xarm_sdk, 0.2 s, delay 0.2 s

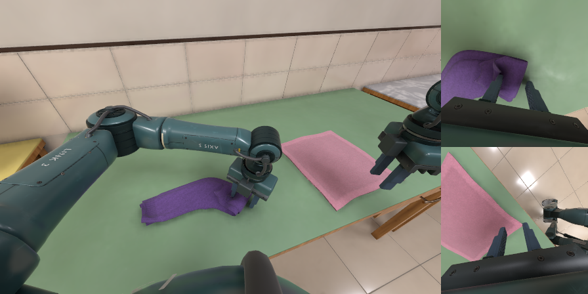R 441 -315 954, -1 -1 -100, -100 -1 1, 34. L 397 1 846, 5 12 -99, -37 -92 -13, 48. Base. Camera 113 15 1271, 75 14 -65, 18 -98 0
right.set_servo_cartesian([440.8, -315.4, 954.0, 179.7, -0.4, -89.2])
right.set_gripper_position(264)
left.set_servo_cartesian([397.5, 1.2, 846.2, -172.5, 0.1, -21.9])
left.set_gripper_position(374)
base.move(0.0, 0.0, 0.0)

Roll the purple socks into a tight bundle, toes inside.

left.set_servo_cartesian([397.8, 2.3, 836.3, -172.6, 0.0, -21.9])
left.set_gripper_position(282)
